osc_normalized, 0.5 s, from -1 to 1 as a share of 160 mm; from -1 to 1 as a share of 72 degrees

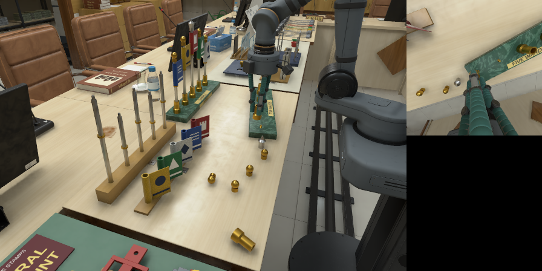R 432 -58 103, -1 1 -100, 42 -91 -1, 21. Base. Camera 293 848 535, 30 -80 -52, -93 -36 0

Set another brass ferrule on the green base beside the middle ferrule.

[0.011, -0.527, -0.077, 0.000, -0.002, 0.238, 0.82, 0.000, 0.000, 0.000]
